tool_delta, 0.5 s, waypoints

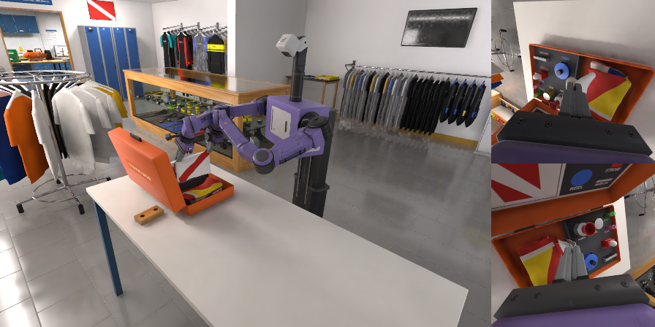R -319 546 1250, -40 89 21, -57 -42 71, 4. L -183 546 1377, -32 90 28, 60 42 -68, 3. Base. Camera 776, 1 41 91, 100 -2 0

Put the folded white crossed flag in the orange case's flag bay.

R500518525491501496501 L499478527509497498501 B500500500
